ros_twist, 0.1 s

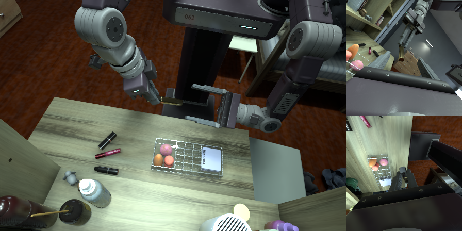R 458 -179 204, -21 33 -92, -96 -27 12, 19. L 432 -60 175, 2 -99 11, -86 4 51, 90. Camera 808 -117 652, -55 1 -83, -14 99 10

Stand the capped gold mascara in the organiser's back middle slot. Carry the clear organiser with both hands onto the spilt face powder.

right_twist: {linear: {x: 0.033, y: 0.034, z: -0.008}, angular: {x: -0.19, y: -0.43, z: 0.55}}
right_gripper: {position: 0.001}
left_twist: {linear: {x: 0.054, y: 0.067, z: -0.034}, angular: {x: 0.56, y: -0.12, z: 0.24}}
left_gripper: {position: 0.093}
